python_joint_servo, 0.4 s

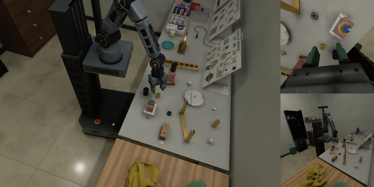R joints 30 21 125 -17 22 -138, 403 -221 922, 14 -21 -97, -83 -55 0, 50. Torso joints 520. Base. Camera 366 -922 1777, -6 60 -80, 99 16 5
arm.servo_j([0.521, 0.371, 2.177, -0.303, 0.383, -2.407])
arm.gripper.move(0.050)
torso.move(0.520)
base.move(0.000, 0.000, 0.000)

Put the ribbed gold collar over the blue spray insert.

arm.servo_j([0.464, 0.517, 2.093, -0.029, 0.485, -2.757])
